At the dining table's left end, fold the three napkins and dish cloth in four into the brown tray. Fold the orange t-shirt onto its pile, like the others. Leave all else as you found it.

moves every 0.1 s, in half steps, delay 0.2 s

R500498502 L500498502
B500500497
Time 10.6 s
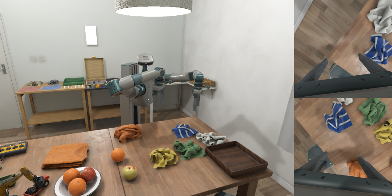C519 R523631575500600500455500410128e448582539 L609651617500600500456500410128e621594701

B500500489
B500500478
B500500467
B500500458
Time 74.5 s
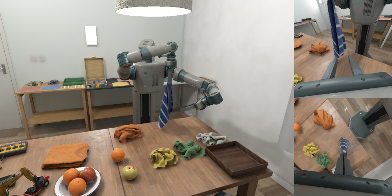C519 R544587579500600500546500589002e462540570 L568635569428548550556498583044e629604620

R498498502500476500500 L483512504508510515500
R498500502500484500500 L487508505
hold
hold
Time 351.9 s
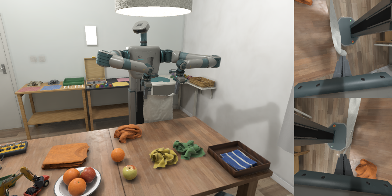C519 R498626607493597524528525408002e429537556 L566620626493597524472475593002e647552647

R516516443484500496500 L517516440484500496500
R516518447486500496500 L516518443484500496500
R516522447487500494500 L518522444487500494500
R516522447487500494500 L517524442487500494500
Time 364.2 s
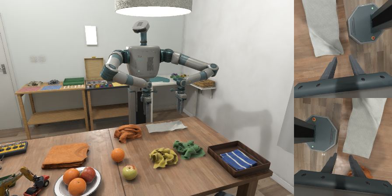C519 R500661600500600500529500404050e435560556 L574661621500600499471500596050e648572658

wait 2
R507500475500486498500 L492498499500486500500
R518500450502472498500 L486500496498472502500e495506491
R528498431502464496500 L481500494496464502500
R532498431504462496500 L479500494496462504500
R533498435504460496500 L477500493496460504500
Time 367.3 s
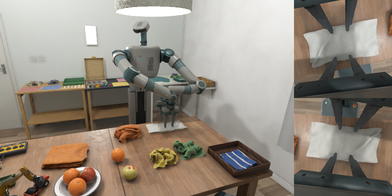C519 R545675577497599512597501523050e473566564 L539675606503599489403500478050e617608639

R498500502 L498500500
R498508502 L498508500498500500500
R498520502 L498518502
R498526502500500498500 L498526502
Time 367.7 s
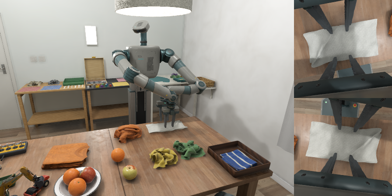C519 R545675577497599512597500522050e473566564 L539675606503599489403500478050e617608639

R498528500 L500526502
R498522500 L498520500
R498516502 L498516500
R500510502 L498512502
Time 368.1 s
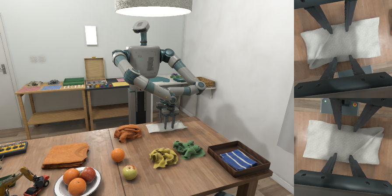C519 R545680577498599512597500522050e473570565 L539680606503599488403500478050e617610641

R498508502 L498510502
R498506500
hold
hold
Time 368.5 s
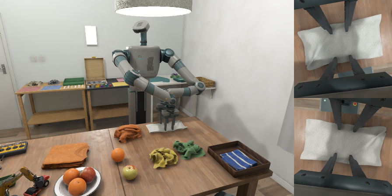C519 R546682577498599512597500522050e474571565 L539681606503599488403500478050e616611642

R498502502500500500490 L500504502500500500490
R498502502500500500490 L500504502500500500490
R498504502500500500497 L500504502500500500497
hold
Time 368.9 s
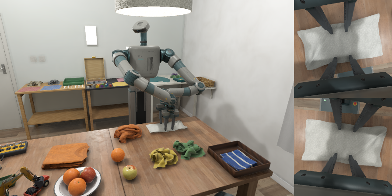C519 R546682577497599512597500522040e474571565 L539681606503599488402500478040e617611642

hold
hold
R496502502500500498490 L498504502500500500490
R496504502500500498490 L498504502500500500490
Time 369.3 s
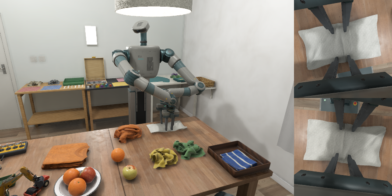C519 R546682577497599511598500522037e474571565 L539681606503599488402500478037e617611642

R496504502502500500497 L498504502500500500497
hold
hold
hold
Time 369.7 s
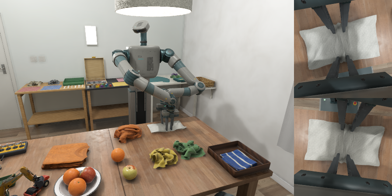C519 R545682577498599512598500522025e474571565 L539681606503599488402500478024e617611642

hold
R498504502500500500490 L500504502500500500490
R498504502500500500490 L500504502500500500490
R498504502500500500497 L500504502500500500497
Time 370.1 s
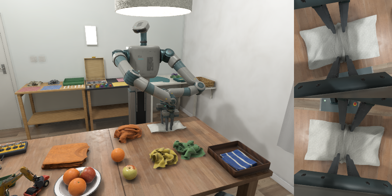C519 R545682577497599512598500522016e474571565 L539681605503599488402500478015e617611642

hold
R498504502500500500497
hold
R498504502500500498494 L500504502500500498494
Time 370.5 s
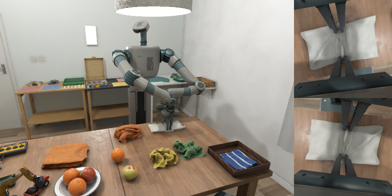C519 R545682577497599512598500522011e474571565 L539681605503599488402500478013e617611642

R498504502500500498494 L500504502500500498494
L498504502500500500495
R498504502 L498504502500500500495
L500504504500500500495
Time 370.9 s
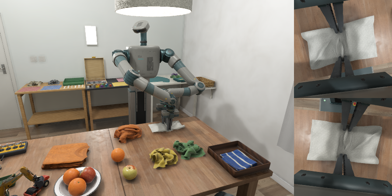C519 R545681577498599512598499522005e473571565 L539681605503599488402500478010e616611642

R498504502500500500490
hold
hold
R494508499498500502500
hold
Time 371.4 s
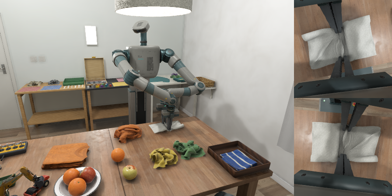C519 R546681577498599513598499522002e473571565 L539681605503599487402500478010e617611642

hold
hold
L500498502500500500510
L500494504
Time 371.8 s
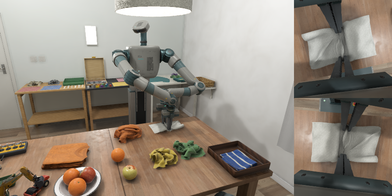C519 R546681577498599512598499522002e474571565 L539681605503599487402500478010e617611642

L503494506
L507496507
L505500507
L504506502
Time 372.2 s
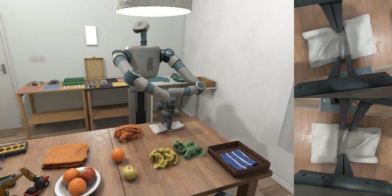C519 R546681577498599512598499522002e474571565 L540681606503599487402500478020e617610642

L500506502
hold
hold
L500502500500500498492
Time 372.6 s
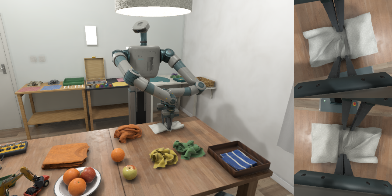C519 R546681577498599512598499522002e474571565 L540682607503599487402500478020e618611643

hold
hold
hold
L498502502500500500494
L498502502500500500494
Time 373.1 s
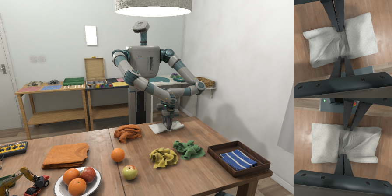C519 R546681577498599512598499522002e474571565 L540682607503599487402500478012e618611643

L498502502
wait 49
R494504501 L500496502502500500500e503492494
R494500501500502502500 L500492502502502500500e505488492
R494492499500504502500 L500484502502502500495
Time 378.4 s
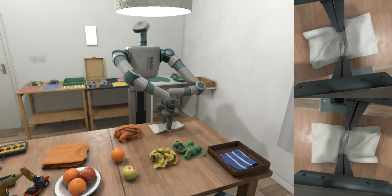C519 R546681577498599512598499522002e474571565 L540682606503599487402500478004e618610643

R496484502 L498476502502504500500
R496474502500504500500 L498470502
R498468502e499476494 L498468500502504502500
R498462500500502500500 L498462500
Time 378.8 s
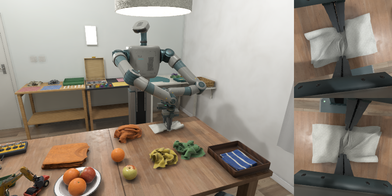C519 R545679577497599512598500520002e473569565 L540678607503599488402500480003e618608641

R500458500 L500456498
R500448500 L500448496
R500440498 L500440496
R498434496 L501434494
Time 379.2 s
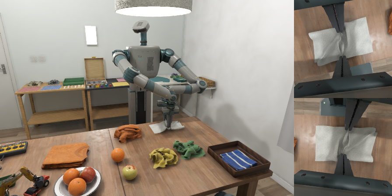C519 R546672577497599512598500519002e473564563 L541671606501599489402499481003e620605640

R499430494 L499430494e503466470
R501430494e493454491 L499432494
R501432492500502500500 L501434494
R501436492500504500500 L503436492500504498500
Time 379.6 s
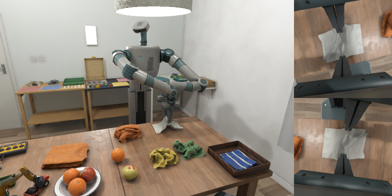C519 R546660576497599512598500519002e471556561 L541659605501599489402499481003e621600635

R501438490500508500500 L503438490500508498500
R497440488500512500500 L503440488500512500500
R496442485500514500500 L507442489500514500500e512452485
R496442483500514500500 L510444487500514500500e518436482
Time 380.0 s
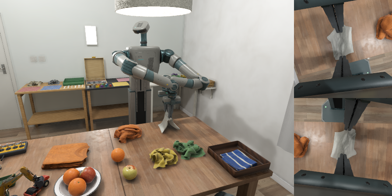C519 R546651574498599512599500516002e469549560 L542650603502599488401500484003e621595631

R496444483500512500500 L512446487500512500500e522424480
R494450485500512500500 L512450485500512500500e522430482
R493452487500514500500 L512452485500514500500e519446490
R491456491500520500500 L514456485502520500500
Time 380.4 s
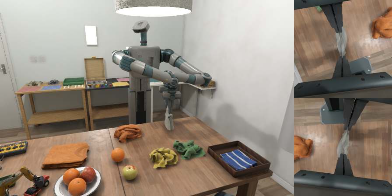C519 R546640570499599512600500507002e467543559 L544639600500599488400500493003e625583627

R491460491500528500500 L514460485500528500500
R487464492500532500500 L516464486500532500500
R485466494500534500500 L518466486500534500500
R483468494500536500500e478476496 L520468486500536500500
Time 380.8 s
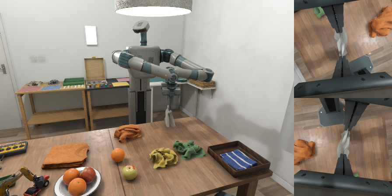C519 R545633569500599512600500495002e463538559 L546633598499599489400499505003e628576627

R483470494500536500500e478472498 L522470484500536500500
R483472492500536500500 L522472484498536500500
R483472492500534500500 L522474484500534500500
R483472494500534500500 L522472482500534500500
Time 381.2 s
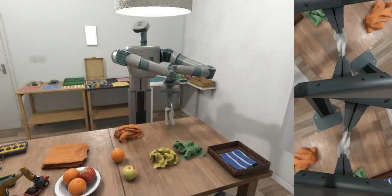C519 R542628567503599512596500473002e459533558 L550627595496599489404499527003e632570630

R483472494500534500500 L520472482500534500500
R484474496500534500500 L518472482498534500500
R486474496500536500500 L516474482498536500500
R488472499500536500500e486478500 L514474481500536500500
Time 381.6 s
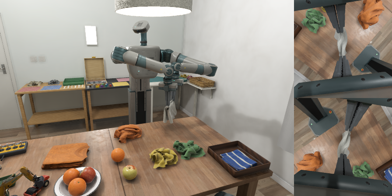C519 R540623566505599511589500454002e454529558 L554623591494599490411499546003e635566632

R488472499500536500500e486472502 L514474481500536498500
R488474501500536500500 L514474481500536500500
R490474503500536500500 L514474479498536500500
R489474505500536500500 L512472479498534500500
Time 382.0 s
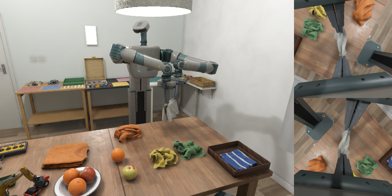C519 R538619565508599509576500435002e451524558 L557619588492599492424499565002e637562633

R489474505500536500500 L512474479500534500500
R489474507500536500500 L512474479500536500500
R489476509500534500500 L511474477500536500500
R489476509500534500500e491474505 L511474477498536500500
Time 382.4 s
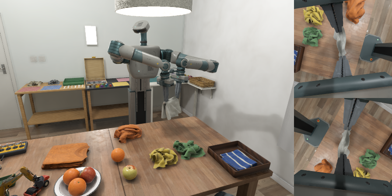C519 R536614566510599507558500418002e449520559 L560614583489599494442499581002e638559633

R489476511500536500500e493470507 L511476477498536498500
R490476513500536500500 L511476477498536498500
R490476513500534500500 L509478477500534500500
R493484509500524500500 L504484482500524500500
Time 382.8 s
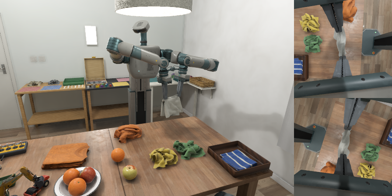C519 R535611567511599505541500409002e447514560 L562610580489599495458499591002e637557632

L501492492
hold
hold
hold
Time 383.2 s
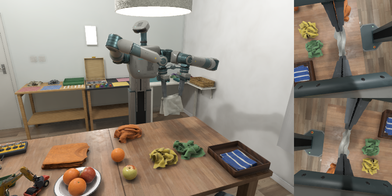C519 R534608568511599503529500404002e447512561 L563608577488599497471499596002e636556631

hold
hold
R498498502
hold
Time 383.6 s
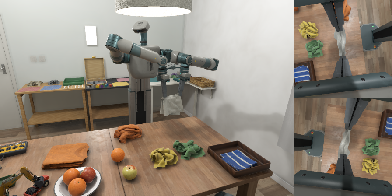C519 R534608568511599503529500404002e447512561 L563608577488599497471499596002e636556631

hold
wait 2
R515490512500504500500 L515490506500504500500
R532482520500510500500 L533484510500508500500
R545478525500512500500 L547478513500512500500
